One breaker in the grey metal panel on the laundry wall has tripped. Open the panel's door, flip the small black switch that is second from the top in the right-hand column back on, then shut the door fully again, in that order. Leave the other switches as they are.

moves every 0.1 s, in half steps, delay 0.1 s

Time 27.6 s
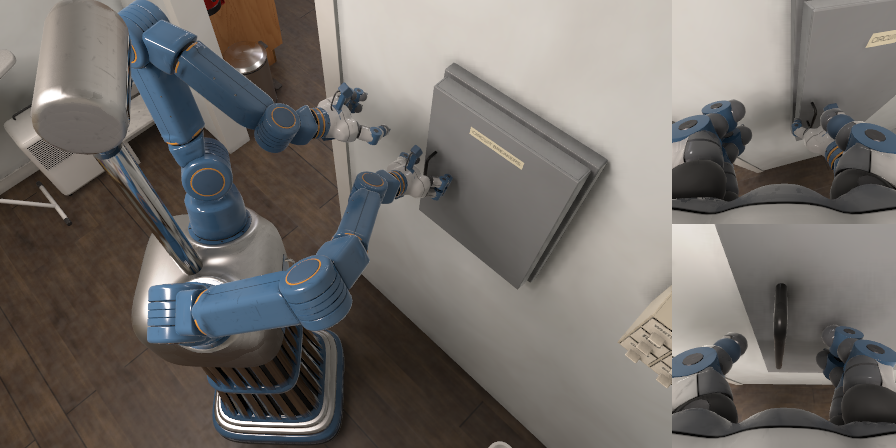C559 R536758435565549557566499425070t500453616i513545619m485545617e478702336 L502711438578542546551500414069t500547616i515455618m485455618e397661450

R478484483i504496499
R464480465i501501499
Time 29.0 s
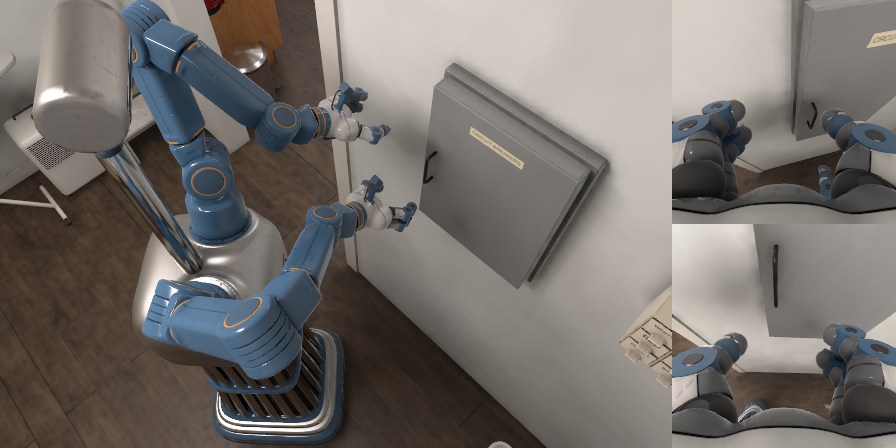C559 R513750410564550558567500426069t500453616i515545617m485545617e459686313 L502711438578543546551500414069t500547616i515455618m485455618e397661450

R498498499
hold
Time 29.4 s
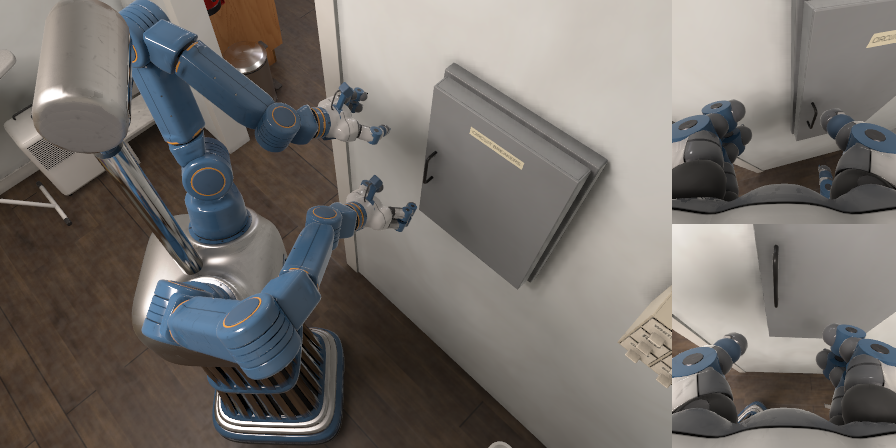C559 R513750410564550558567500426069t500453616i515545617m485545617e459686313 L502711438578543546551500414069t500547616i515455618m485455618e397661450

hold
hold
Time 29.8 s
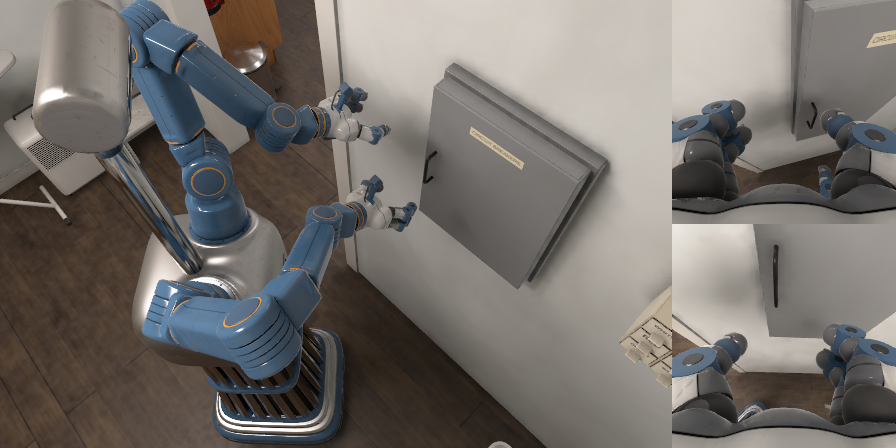C559 R513750410564550558567500426069t500453616i515545617m485545617e459686313 L502711438578543546551500414069t500547616i515455618m485455618e397661450

hold
hold
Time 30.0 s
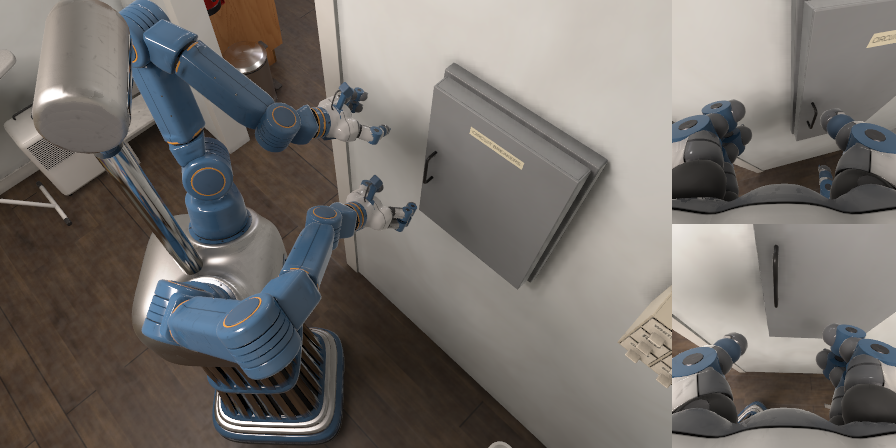C559 R513750410564550558567500426069t500453616i515545617m485545617e459686313 L502711438578543546551500414069t500547616i515455618m485455618e397661450

done
